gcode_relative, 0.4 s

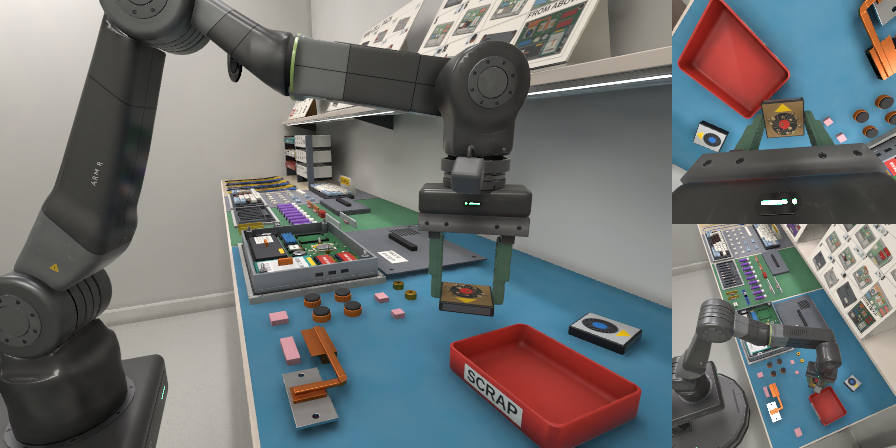R 577 -240 72, 0 1 -100, -82 58 1, 57. Base. Camera 321 -582 256, 27 93 -24, 96 -29 -3

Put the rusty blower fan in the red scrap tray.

G91 G1 X13.1 Y-69.6 Z-6.1 A-0.4 B0.1 C-28.7 S50.2
